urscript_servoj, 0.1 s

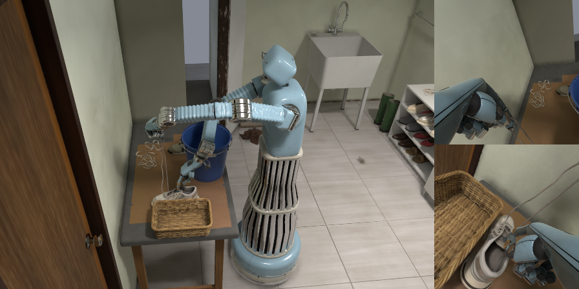R joints 70 8 -77 74 41 -80 85, 499 136 131, -37 0 -93, 93 -5 -37, 0, tips 34 119 86, 32 167 127, 6 63 69, -9 58 63, -21 58 57. L joints 116 55 -127 58 -8 56 134, 633 149 458, -25 -4 -97, -66 74 14, 0, tips 16 -85 124, 18 -93 128, 6 -70 80, -10 -65 57, -22 -62 51. Torso joints 492. Camera 526 1556 1477, -9 -79 -61, -99 10 1
servoj([1.2289, 0.1459, -1.3393, 1.2855, 0.7236, -1.3981, 1.4913]) # right
rq_move(255) # right
set_thumb([0.034, 0.119, 0.086]) # right
set_index([0.032, 0.167, 0.127]) # right
set_middle([0.006, 0.063, 0.069]) # right
set_ring([-0.009, 0.058, 0.063]) # right
set_little([-0.021, 0.058, 0.057]) # right
servoj([2.0258, 0.9525, -2.2098, 1.0139, -0.1453, 0.9750, 2.3390]) # left
rq_move(255) # left
set_thumb([0.016, -0.085, 0.124]) # left
set_index([0.018, -0.093, 0.128]) # left
set_middle([0.006, -0.070, 0.080]) # left
set_ring([-0.010, -0.065, 0.057]) # left
set_little([-0.022, -0.062, 0.051]) # left
set_torso([0.492])

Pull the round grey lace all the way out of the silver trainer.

servoj([1.2051, 0.1313, -1.3531, 1.2589, 0.7039, -1.3732, 1.4922]) # right
set_thumb([0.035, 0.119, 0.087]) # right
set_middle([0.006, 0.063, 0.068]) # right
servoj([2.0267, 0.9531, -2.2102, 1.0157, -0.1459, 0.9733, 2.3390]) # left
set_thumb([0.019, -0.105, 0.115]) # left
set_index([0.022, -0.071, 0.119]) # left
set_middle([0.007, -0.070, 0.076]) # left
set_little([-0.021, -0.062, 0.051]) # left
